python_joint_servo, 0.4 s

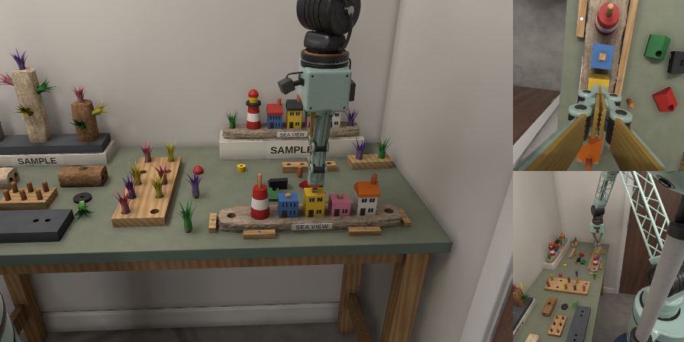R joints 12 39 111 0 30 -145, 732 -147 122, 0 0 -100, 73 68 0, 0. Torso joints 144. Base. Camera 55 -567 544, 67 58 -46, 66 -76 -1
arm.servo_j([0.207, 0.685, 1.939, 0.005, 0.517, -2.535])
arm.gripper.move(0.000)
torso.move(0.144)
base.move(0.000, 0.000, 0.000)

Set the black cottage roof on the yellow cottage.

arm.servo_j([0.224, 0.686, 1.889, 0.061, 0.621, -2.597])
arm.gripper.move(0.045)
